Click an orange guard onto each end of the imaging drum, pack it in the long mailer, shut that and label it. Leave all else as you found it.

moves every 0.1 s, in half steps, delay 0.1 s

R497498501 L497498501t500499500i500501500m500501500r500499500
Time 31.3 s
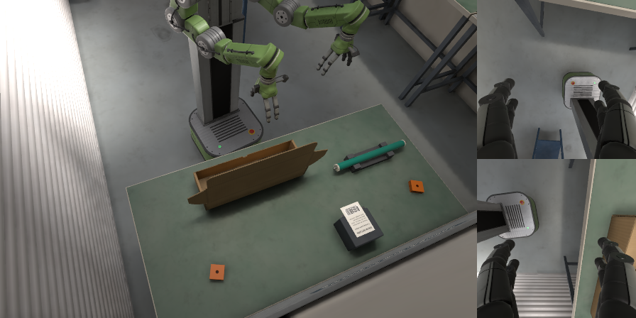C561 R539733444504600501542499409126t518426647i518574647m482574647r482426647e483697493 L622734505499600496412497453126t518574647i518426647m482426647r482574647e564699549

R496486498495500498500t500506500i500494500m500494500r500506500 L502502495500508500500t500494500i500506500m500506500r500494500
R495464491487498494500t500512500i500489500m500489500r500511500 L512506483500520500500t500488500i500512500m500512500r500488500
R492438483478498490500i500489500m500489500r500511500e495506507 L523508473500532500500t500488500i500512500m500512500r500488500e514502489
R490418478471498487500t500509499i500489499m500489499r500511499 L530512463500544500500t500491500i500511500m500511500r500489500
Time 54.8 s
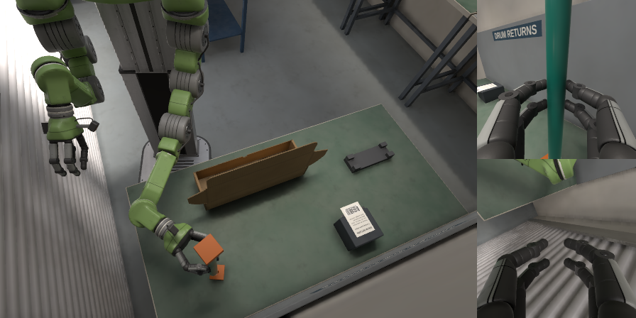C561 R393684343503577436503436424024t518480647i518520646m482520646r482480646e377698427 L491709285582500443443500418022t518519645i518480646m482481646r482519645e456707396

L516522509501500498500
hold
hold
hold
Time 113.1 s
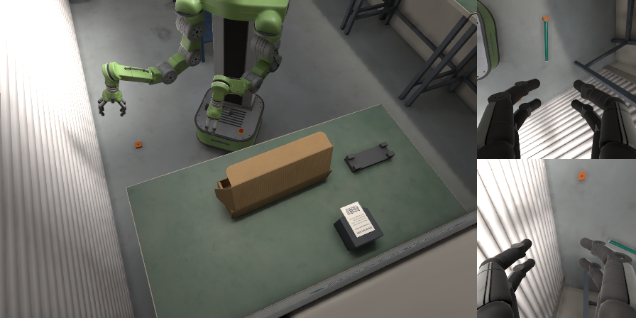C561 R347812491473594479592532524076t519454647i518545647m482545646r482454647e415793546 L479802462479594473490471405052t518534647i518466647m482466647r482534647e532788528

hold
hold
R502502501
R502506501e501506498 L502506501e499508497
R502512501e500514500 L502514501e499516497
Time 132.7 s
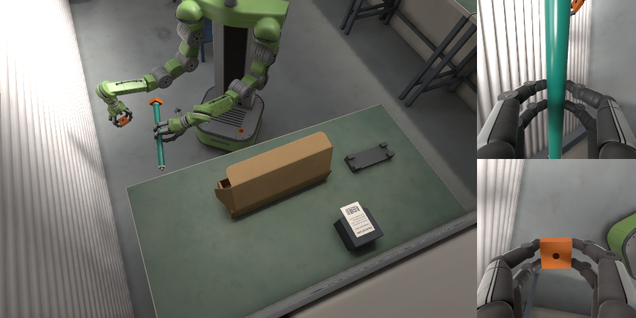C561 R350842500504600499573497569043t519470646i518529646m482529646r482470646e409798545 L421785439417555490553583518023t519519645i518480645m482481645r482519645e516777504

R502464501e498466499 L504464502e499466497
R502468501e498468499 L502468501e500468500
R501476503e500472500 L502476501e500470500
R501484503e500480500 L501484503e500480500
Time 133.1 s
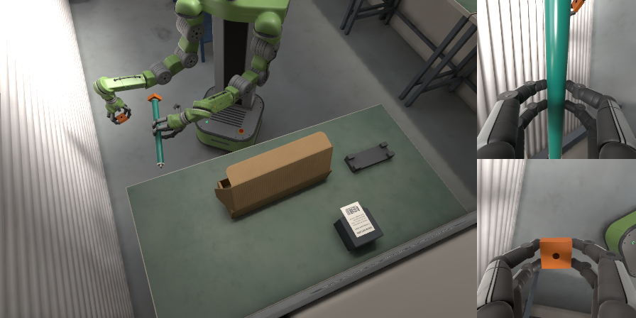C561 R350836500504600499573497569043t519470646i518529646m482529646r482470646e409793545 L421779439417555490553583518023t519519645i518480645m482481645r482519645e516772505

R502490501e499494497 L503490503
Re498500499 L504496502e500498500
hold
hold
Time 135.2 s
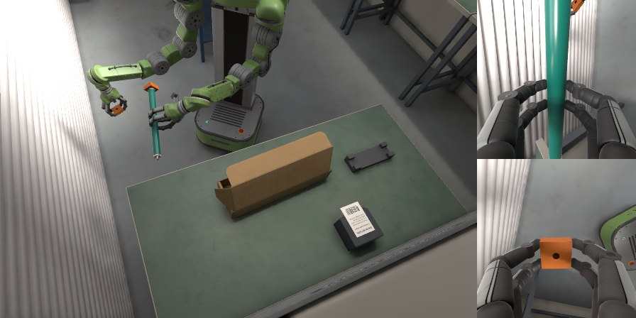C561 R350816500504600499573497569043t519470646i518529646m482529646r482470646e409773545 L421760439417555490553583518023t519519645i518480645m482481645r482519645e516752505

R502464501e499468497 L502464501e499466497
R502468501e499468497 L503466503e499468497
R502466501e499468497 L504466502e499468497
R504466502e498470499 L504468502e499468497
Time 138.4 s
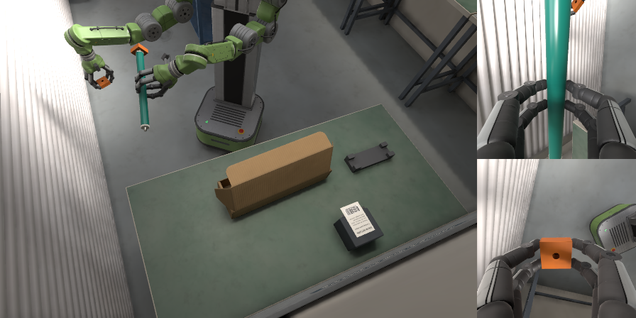C561 R350764500504600499573497569043t519470646i518529646m482528646r482470646e409721545 L421707439417555490553583518023t519519645i518480645m482481645r482519645e516700505

R504466502e497470497 L503466503e499466497
R504470502e498472499 L504470502e499470497
R502470501e498470499 L504470502e499472497
R502468501e498470499 L504468502e499470497
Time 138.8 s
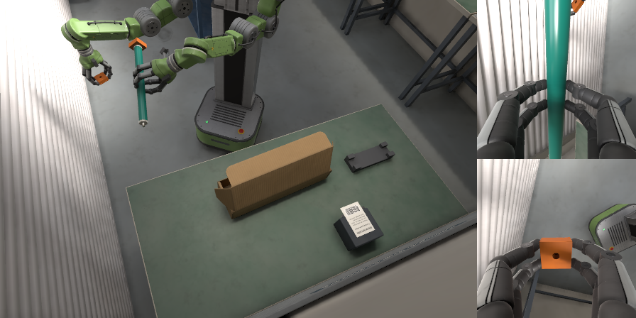C561 R350758500504600499573497569043t519470646i518529646m482528646r482470646e409715545 L421701439417555490553583518023t519519645i518480645m482481645r482519645e516694505

R504468502e498470499 L504468502e499470497
R503468503e497470497 L504466502e499468497
R503468503e496470498 L504468502e499470497
R502468501e496470498 L504470502e499470497
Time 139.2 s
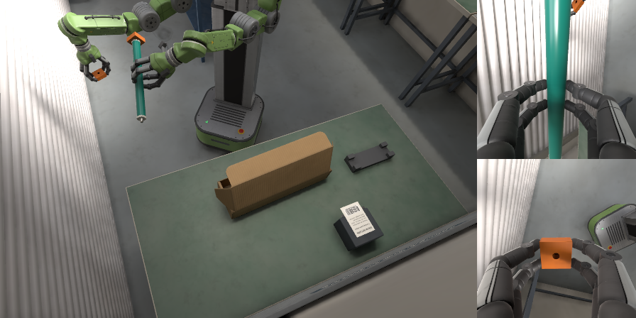C561 R350751500504600499573497569043t519470646i518529646m482528646r482470646e409708545 L421694439417555490553583518023t519519645i518480645m482481645r482519645e516687505

R504470502e498470499 L503470503e498470499
R504468502e498470499 L503468503e498470499
R504470502e498472499 L504472502e499472497
R502476501e496476498 L504478502e499476497
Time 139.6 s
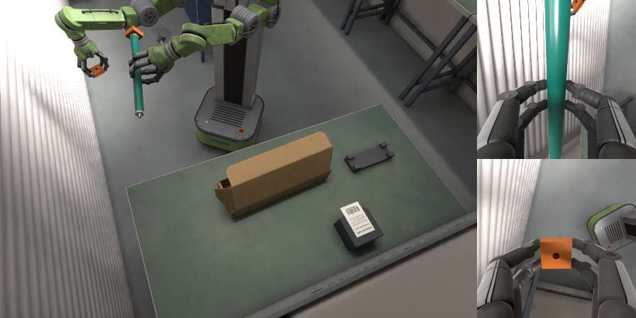C561 R350745500504600499573497569043t519470646i518529646m482528646r482470646e409702545 L421688439417555490553583518023t519519645i518480645m482481645r482519645e516681505

R502484501e498482499 L504486502e498482499
Re497492497 L504492502
Re498498499 Le499496497
hold
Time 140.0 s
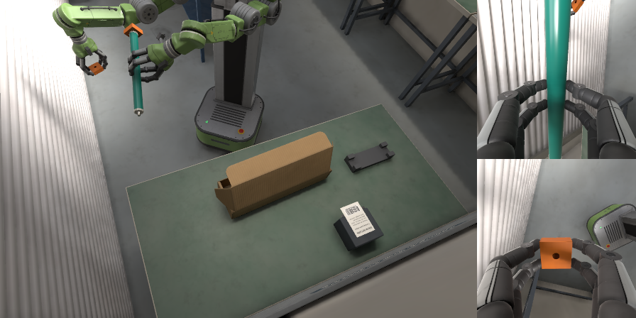C561 R350743500504600499573497568043t519470646i518529646m482528646r482470646e409698545 L421686439417555490553583518023t519519645i518480645m482481645r482519645e516677505

hold
hold
B501499502
B506498509
B514496519
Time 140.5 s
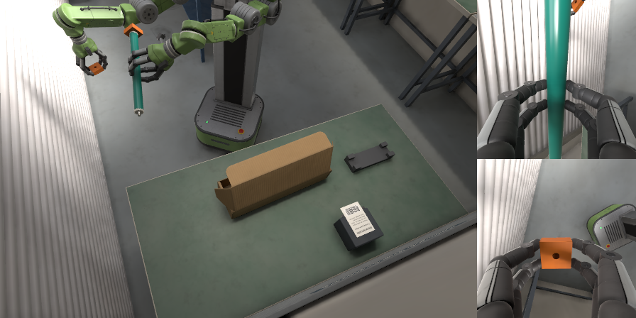C561 R350743500504600499572498569043t519470646i518529646m482528646r482470646e409698545 L421686439417555489553583518023t519519645i518480645m482481645r482519645e516677505

B523493530
B530491540
B536489549
B542488556
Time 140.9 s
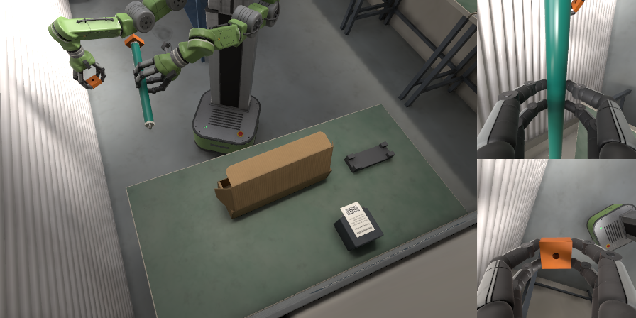C561 R353743475505600499565498576043t519470646i518529646m482528646r482470646e407698529 L430686422419555481551583523023t519519645i518480645m482481645r482519645e517677498

L504496502 B546487562
B550486567
B552486569
B553486571
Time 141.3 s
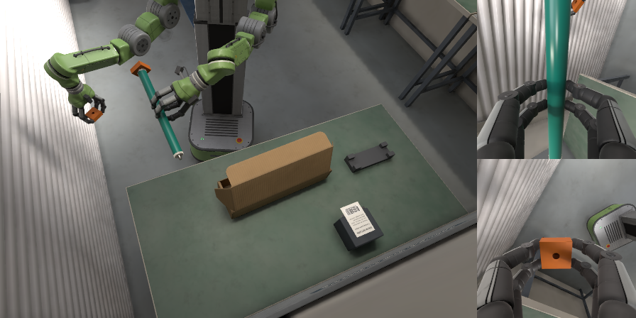C561 R365743429505600500550497587043t519470646i518529646m482528646r482470646e408698494 L450686392424555466545583533023t519519645i518480645m482481645r482519645e522677484

R504498502 B552486571
B551486569
B548486565
B544487560
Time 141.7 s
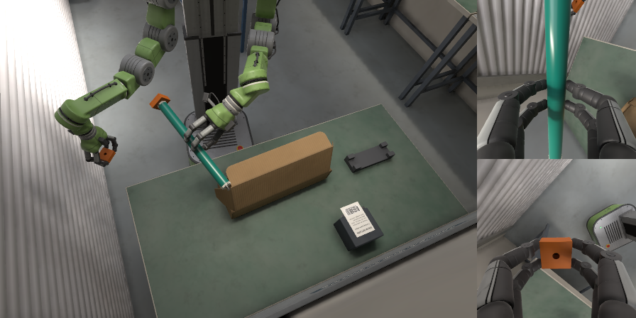C561 R392743378504600502528497596043t519470646i518529646m482528646r482470646e420698447 L483686361434555449536583543023t519519645i518480645m482481645r482519645e532677467

B539489553
B533491545
B527492536
B519494526
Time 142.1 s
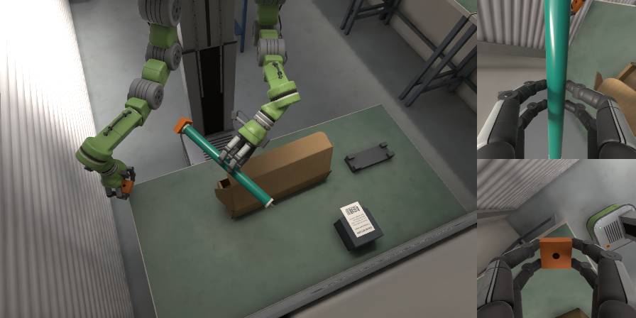C561 R411743353504600502515497599043t519470646i518529646m482528646r482470646e429698427 L504686348441555441531583547023t519519645i518480645m482481645r482519645e538677460

B511496515
hold
hold
hold
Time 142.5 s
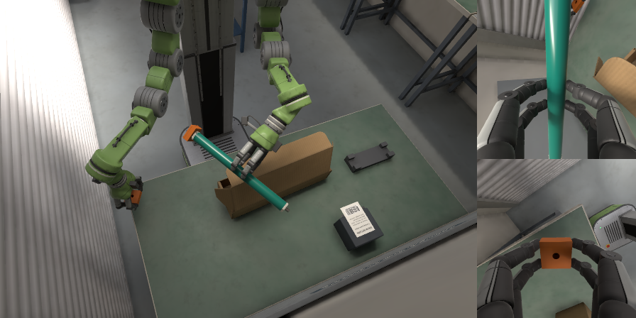C561 R418743346504600502511497599043t519470646i518529646m482528646r482470646e434698418 L511686345443555439529583548023t519519645i518480645m482481645r482519645e541677457

hold
hold
hold
Lm500550461r500452468
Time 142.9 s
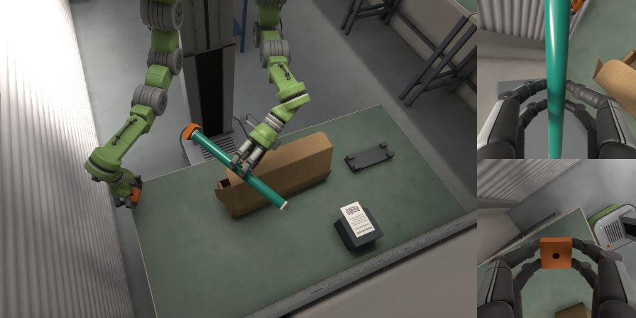C561 R417743346504600502511497599043t519470646i518529646m482528646r482470646e433698418 L511686345443555439529583548023t519519645i518480645m482481645r482519645e541677457

hold
hold
hold
R524498510500496500500 L491488520501498513500
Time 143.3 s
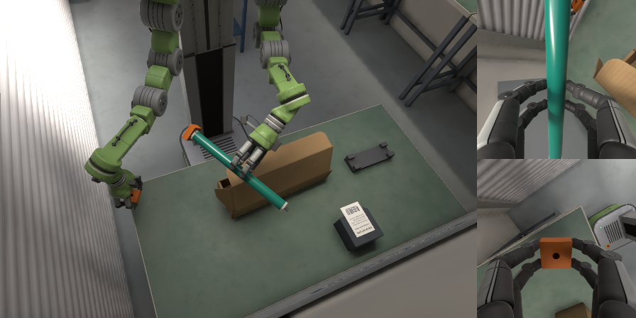C561 R417743346504600502511497599043t519470646i518529646m482528646r482470646e433698418 L511686345443555439529583548023t519519645i518480645m482481645r482519645e541677457

R550502515499490502500 L480478535502494529500
R573504523499486502500 L470468554504492541500e497532547
R589504531499484502500e520508513 L461462568506492551500e496554553
R595504533497482501500 L457460577510492557500
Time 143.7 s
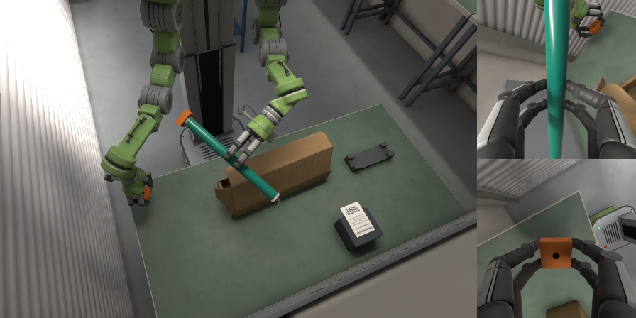C561 R429744350503600502504498600043t519470646i518529646m482528646r482470646e438700422 L505681353435542437507586550023t519519645i518480645m482481645r482519645e541681464

R597506534497480501500 L456460579512494558500
R596506531499480502500 L457460582512496558500
R595508529499482502500 L460462585514498557500
R595510529499482502500 L467470584519500556500
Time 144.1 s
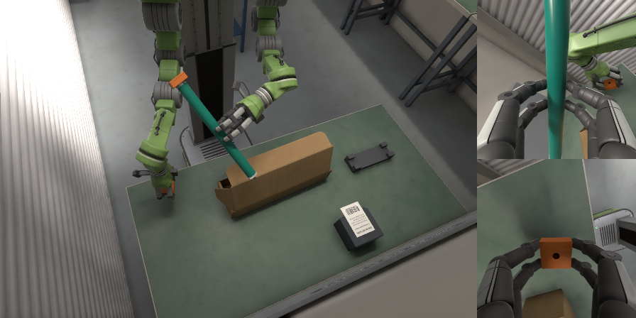C561 R450745356501600501489499599043t519470646i518529646m482528646r482470646e447704430 L495672370426518435469576556023t519519645i518480645m482481645r482519645e539691479

R594512530500482500500 L476484579521500555500
R580522527500484500500 L487512569528496551500
R561534520498488499500 L498542558532494547500
R535542511498492499500 L507572543536492542500
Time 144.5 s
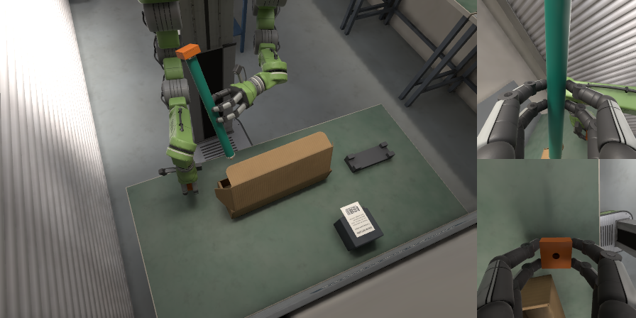C561 R468750362499600500477500597043t519470646i518529646m482528646r482470646e453706435 L491671386425499434442548566023t519519645i518480645m482481645r482519645e538698497

R511544505 L515588531536490538500
R500540500 L517590521533488530500
R497532501 L516582514529488524500
R499524502 L513566510522490519500
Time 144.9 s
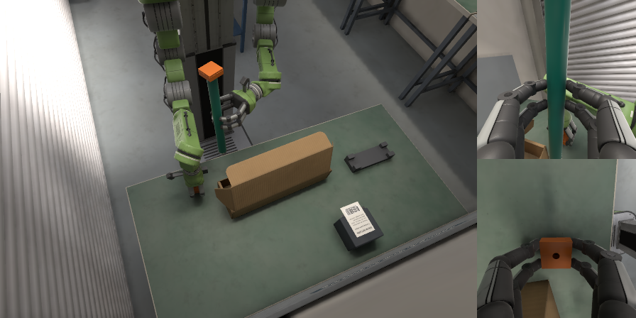C561 R471759363500600500474500597043t519470646i518529646m482528646r482470646e454711437 L494689391431498428428513568023t519519645i518480645m482481645r482519645e537702512

R501516503 L509550508516494514500
R501508503 L506526507508496506500
R498504504t500510497i500486497m500485496r500516496 L503508503
Rt500503499i500495499m500495499r500506499
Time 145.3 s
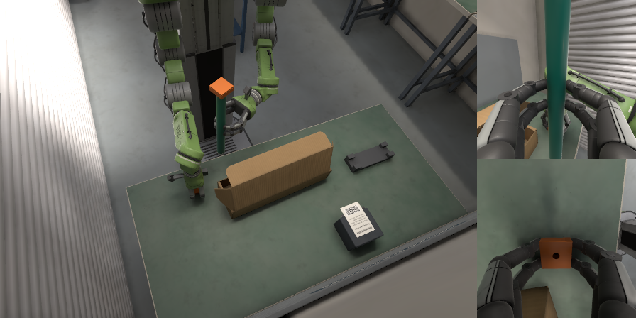C561 R471762363500600500475500597043t519470646i518529646m482529646r482470646e454713437 L496698392434500425425500566023t519519645i518480645m482481645r482519645e538703517

R499498502t500499500i500501500m500501500r500499500
Rt500499500i500501500m500501500r500499500
Rt500498500i500502500m500502500r500498500
Rt500498500i500502500m500502500r500498500
Rt500494500i500506500m500506500r500494500
Rt500494500i500507500m500507500r500493500
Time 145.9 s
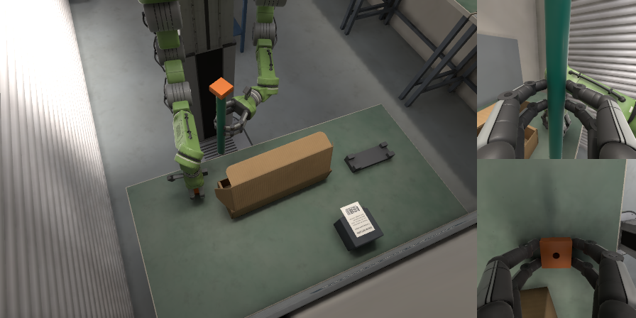C561 R471762363500600500475500597049t519467646i518532647m482532646r482467647e454713437 L496698392434500425425501566023t519519645i518480645m482481645r482519645e538703516

Rt500495500r500495500
Rm500504500
Ri500502500r500499500
hold
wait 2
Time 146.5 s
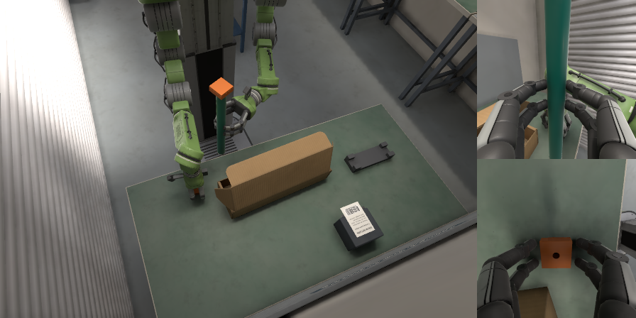C561 R471762363500600500475500597062t519462646i518539646m482538646r482461647e454713437 L496698392434500425425501566023t519519645i518480645m482481645r482519645e538703516

hold
R500500504 L500498504
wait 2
L498498504
hold
R499494502e500486500 Le501488498
R499474502e501480498
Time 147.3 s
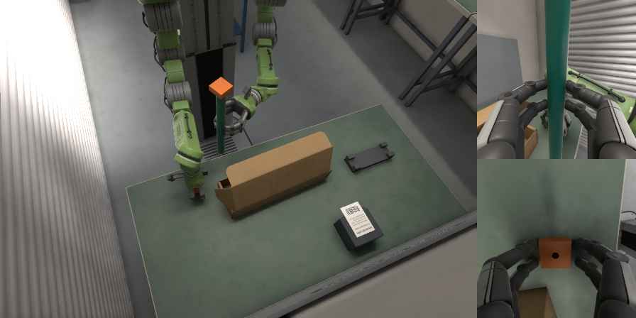C561 R471763363500600500475500597062t519462646i518539646m482538646r482461647e454713438 L496698392434500425425501566023t519519645i518480645m482481645r482519645e538703517

R494454499498500499500
R468444493493500495500
R438442482487500490500 L498498499
R417454474484500486500e482494501 L483502484e501518478
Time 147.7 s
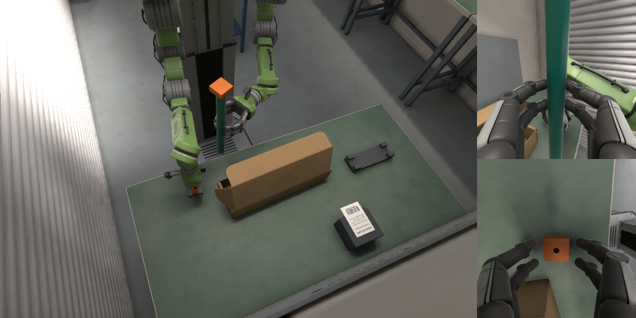C561 R468754362501600498475503597062t519462646i518539646m482539646r482461647e453709438 L496698392434500425425500566023t519519645i518480645m482481645r482519645e538702517

R407468472482500486500t500503500i500497500m500497500r500503500e480496500 L465506465e501524459
R404474471480500485500t500508500i500492500m500492500r500508500 L447510446
R406476470480500485500t500512500i500488500m500488500r500512500 L436514432
R414476471482500486500t500512500i500488500m500488500r500512500 L430518425
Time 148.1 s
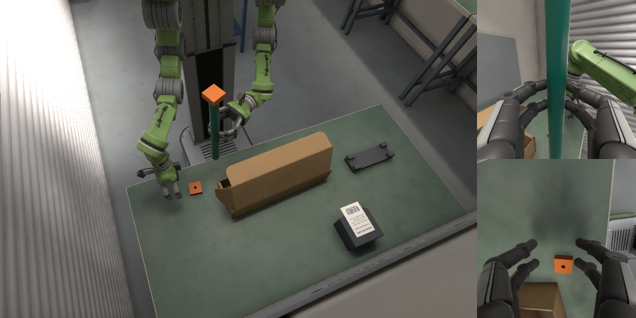C561 R449746355512598485476518595057t519464646i518537647m482536646r482464647e445709438 L489700385434499425425501566023t519519645i518480645m482481645r482519645e538705509

R425480478483500488500t500511500i500488500m500489500r500512500 L430518425
R438482482486500492500t500503499i500495499m500495499r500505499 L439522436
R455486489490500493500t500501500i500499500m500499500r500501500 L450530450
R477490497493502497500i500499500m500500501r500501500 L473538473
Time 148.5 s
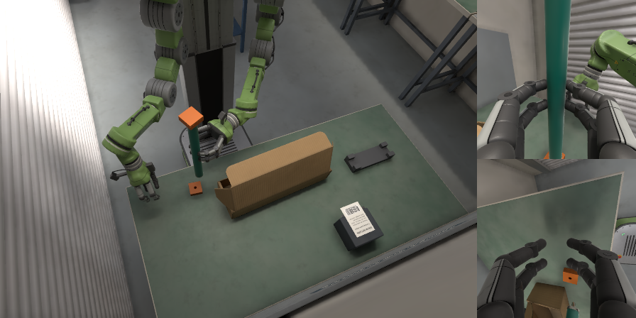C561 R433742349522594473478531592030t519477646i518523646m482524646r482477647e438709436 L475705368434499425425501566023t519519645i518480645m482481645r482519645e533707491

R495496502t500506499i500492498m500493499r500508498 L492540492
Rt500501500i500498500m500499500r500502500 L501526503
Rt500502500i500497499m500497499r500503499
Rt500506499i500491498m500491498r500509498
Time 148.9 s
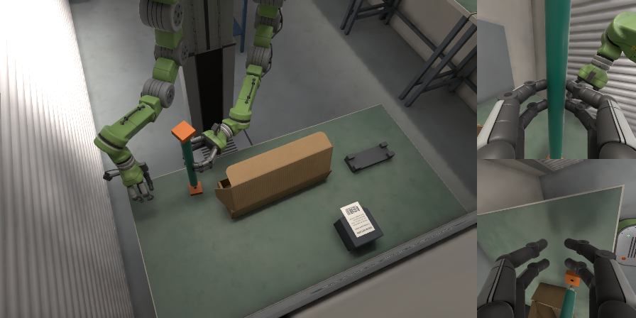C561 R430741348523593470479535592024t519480646i518519645m482520646r482481645e436709436 L471712364434500425425501566023t519519645i518480645m482481645r482519645e532710486

Rt500501500i500498500m500498500r500502500
Rt500506499i500491498m500491498r500509498 L499500502
Rt500496501i500506502m500505502r500494502 L500508500
L503516499501500498500
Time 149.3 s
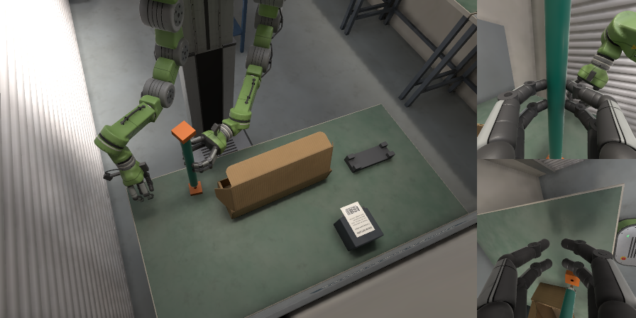C561 R430741348523593470479534592017t519482645i518515645m482516645r482485645e436709436 L471713364434500425425501566023t519519645i518480645m482481645r482519645e532710486

L504510500
hold
hold
hold
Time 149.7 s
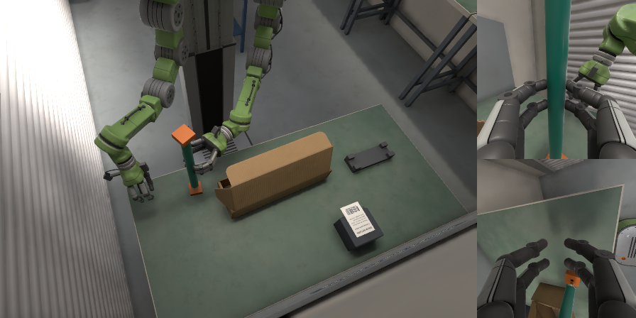C561 R430741348523593470479534592026t519479646i518521646m482521647r482480647e436709436 L471715363434501425425501566023t519519645i518480645m482481645r482519645e532711486

L500504504
L500512504499500502500
L500514504
L501514503
L501514503
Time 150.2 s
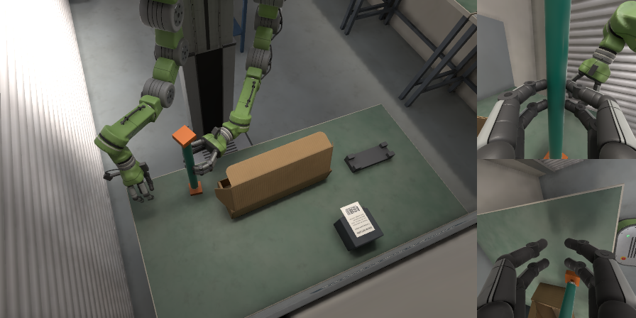C561 R430741348523593470479534592026t519479646i518521646m482521647r482479647e436709436 L471718364434500425425501566023t519519645i518480645m482481645r482519645e532713486

L501512503
hold
hold
hold
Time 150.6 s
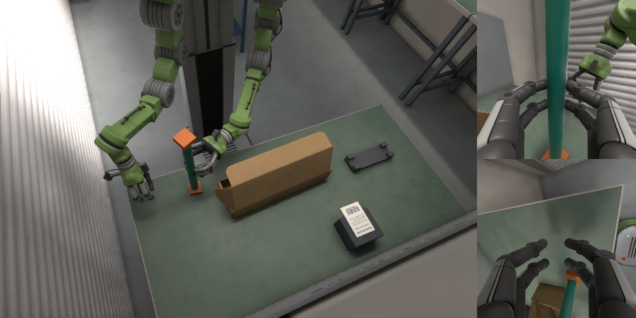C561 R430741348523593470479534592026t519479646i518521646m482521647r482479647e436709436 L471720364434500425425501566023t519519645i518480645m482481645r482519645e532714486

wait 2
L501510503
L501520503501500498500
L502530505503500497500
L502538505505500498500
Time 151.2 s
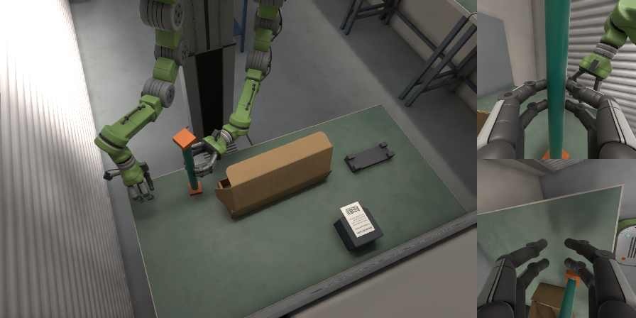C561 R430741348523593470479534592026t519479646i518521646m482521647r482479647e436709436 L471720363434500425425501566023t519519645i518480645m482481645r482519645e531714485

L503544503t500465478i500550464m500549464r500451465
L501548503508500497500
L503550503
L503552503
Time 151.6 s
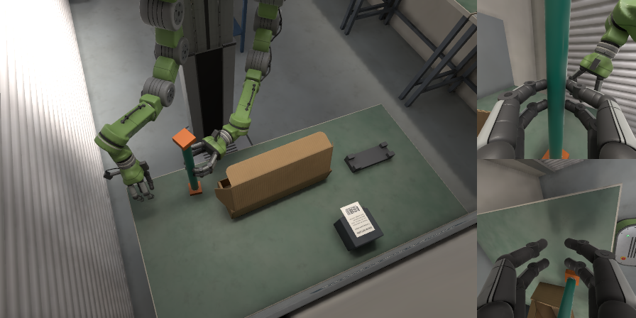C561 R430741349523593470479535591026t519479646i518521646m482521647r482479647e436709436 L471721364434500425425501566023t519519645i518480645m482481645r482519645e531714484

hold
hold
Re498508495 L503526503
L503498503505502498500
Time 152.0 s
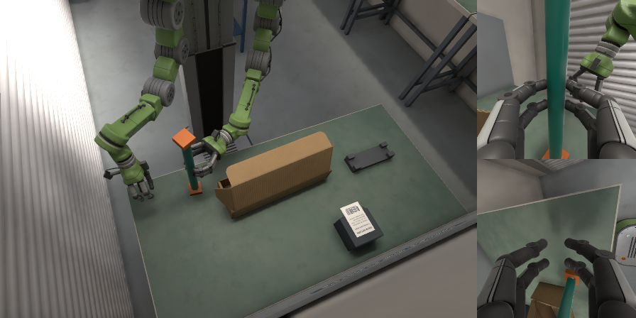C561 R430741349523593470479535592026t519479646i518521646m482521647r482479647e436710436 L471721364434501424424501566023t519519645i518480645m482481645r482519645e531714485

Re501504498 L503454503e503470508
L507414510
L524418539506502487500
L548462569515502472500
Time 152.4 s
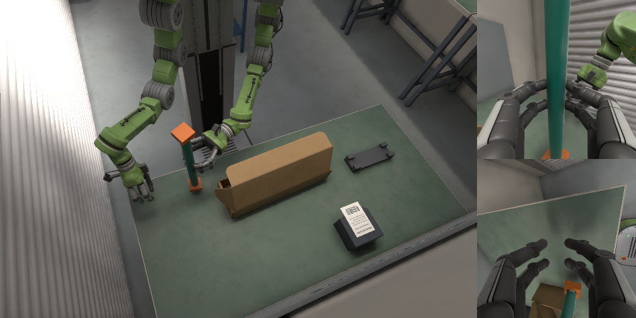C561 R430742347523593471479534592026t519479646i518521646m482521647r482479647e436710436 L472710364434503425425501566023t519518645i518480645m482481645r482519645e532708486

L569490576515500461500e523466567
L580510572512496453500e519492565
L586522562510492448500e514504558
Re499500497 L590522553508490442500e509510548
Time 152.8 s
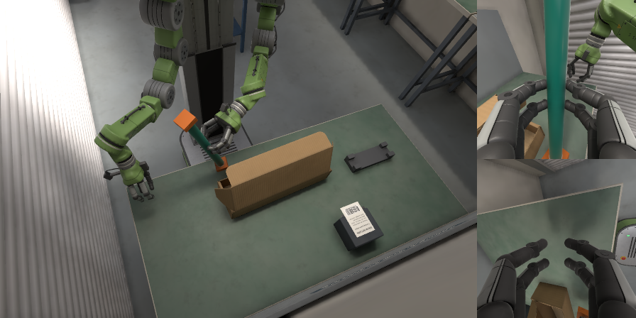C561 R430741348523593470479535592026t519479646i518521646m482521647r482479647e436710436 L487710381440531426427517566023t519518645i518480645m482481645r482519645e536701501

L590518548509490440500
L589516546509488440500
L586514547509488440500
L585516546511488441500
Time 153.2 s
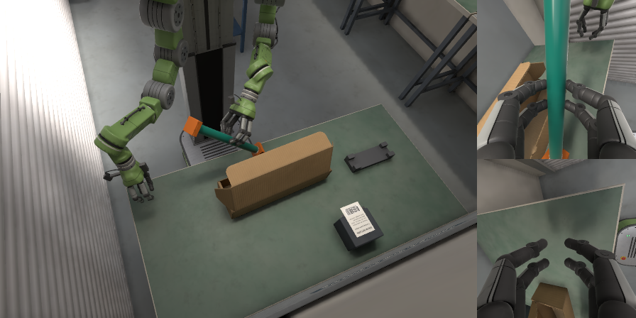C561 R430741348523593471479534592026t519479646i518521646m482521647r482479647e436710436 L506715391466557425435543562023t519518645i518480645m482481645r482519645e538700511

L583514545511488441500
L582514543511488441500
L574516535513488440500
L566518525512490442500
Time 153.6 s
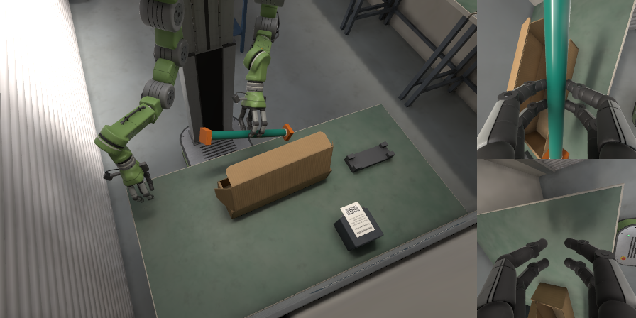C561 R430741348523593470479534592026t519479646i518521646m482521647r482479647e436710436 L525718400500570429452562562023t519518645i518480645m482481645r482519645e539697516

L554528506507490449500
L543536486503492460500
L529538474498496475500
L519532471497500488500
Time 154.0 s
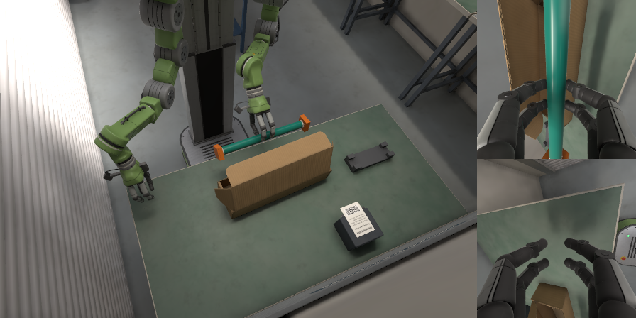C561 R430741348523593470479534592026t519479646i518521646m482521647r482479647e436710436 L537725399529569433471572562023t519518645i518480645m482481645r482519645e539699514

L509520484497500497500
L502508496498500499500
hold
hold
